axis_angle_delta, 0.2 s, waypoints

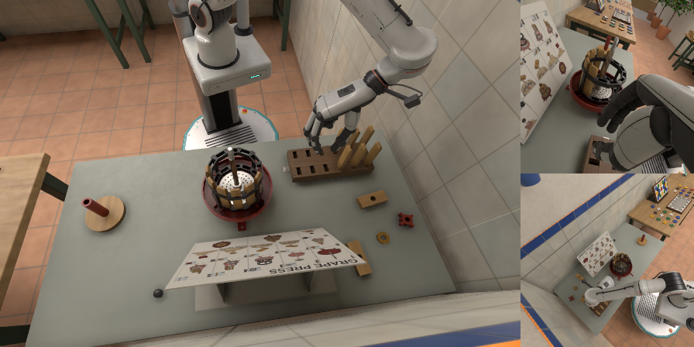R 642 146 218, 23 -13 -97, -43 -90 2, 25, tips 21 43 177, 34 89 178, 9 90 178, -14 57 94, -30 55 84. Base. Camera 945 -193 806, -44 19 -88, 39 92 0

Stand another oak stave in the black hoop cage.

position: 0.2 9.9 -2.8; rotation: 0.07 -0.01 1.00 9.6; gripper: 2.5; thumb: 0.0 0.0 0.0; index: 0.0 0.0 0.0; middle: 0.0 0.0 0.0; ring: 0.0 0.0 0.0; little: 0.0 0.1 -0.1
base: 0.0 0.0 0.0
